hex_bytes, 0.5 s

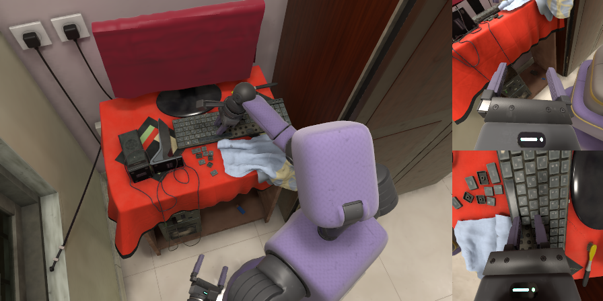R -6 997 612, -40 92 -5, -23 -5 97, 23. L -19 1068 203, 30 13 95, 85 42 -32, 68. Camera 1786, 2 88 47, 100 -2 0

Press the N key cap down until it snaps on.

7F587C80B6548EA736AB2800800800800800800000
